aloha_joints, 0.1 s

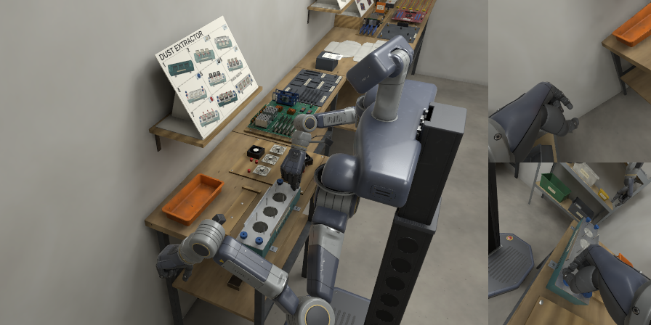R joints 74 65 -101 122 90 -67 -46, 301 -124 67, -1 1 -100, -2 100 1, 0, tips 24 51 117, 16 58 126, 7 45 62, -10 43 56, -22 42 51. L joints 93 59 -61 101 65 -84 -7, 418 466 153, -1 0 -100, -100 1 1, 11, tips 15 -29 125, 15 -65 126, 7 -44 74, -10 -40 66, -21 -39 60. Torso joints 551. Base. Camera -69 1030 1064, 36 -72 -59, -90 -45 -1
[1.617, 1.034, -1.068, 1.764, 1.142, -1.464, -0.127, 0.11, 0.015, -0.029, 0.125, 0.015, -0.065, 0.126, 0.007, -0.044, 0.074, -0.010, -0.040, 0.066, -0.021, -0.039, 0.060, 1.284, 1.141, -1.757, 2.122, 1.571, -1.171, -0.800, 0.00, 0.024, 0.051, 0.117, 0.016, 0.058, 0.126, 0.007, 0.045, 0.062, -0.010, 0.043, 0.056, -0.022, 0.042, 0.051, 0.551, 0.000, 0.000, 0.000]

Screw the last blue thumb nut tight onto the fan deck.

[1.614, 1.035, -1.069, 1.765, 1.141, -1.464, -0.124, 0.11, 0.016, -0.029, 0.124, 0.015, -0.065, 0.126, 0.007, -0.044, 0.074, -0.010, -0.040, 0.066, -0.021, -0.039, 0.060, 1.287, 1.147, -1.748, 2.112, 1.579, -1.180, -0.815, 0.05, 0.016, 0.025, 0.124, 0.015, 0.067, 0.126, 0.007, 0.044, 0.066, -0.010, 0.042, 0.059, -0.022, 0.041, 0.054, 0.551, 0.000, 0.000, 0.000]
